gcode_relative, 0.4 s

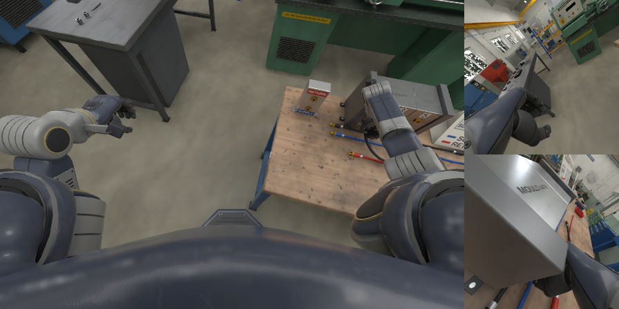R 499 -587 923, -3 1 -100, -17 -99 -1, 11, tips 16 32 125, 21 61 126, 4 57 125, -12 55 122, -28 55 109. L 385 297 1152, 20 0 -98, -98 0 -20, 25, tips 15 -27 124, 21 -67 125, 5 -67 125, -12 -68 121, -27 -70 109. Base. Head 0 66. Camera 93 -1 1576, 41 0 -91, 0 -100 0

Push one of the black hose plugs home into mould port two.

T1 G91 G1 X9.8 Y-2.8 Z0.5 A0.0 B0.0 C0.0 S0.0
T2 G91 G1 X0.0 Y0.0 Z0.0 A0.0 B0.0 C0.0 S25.6
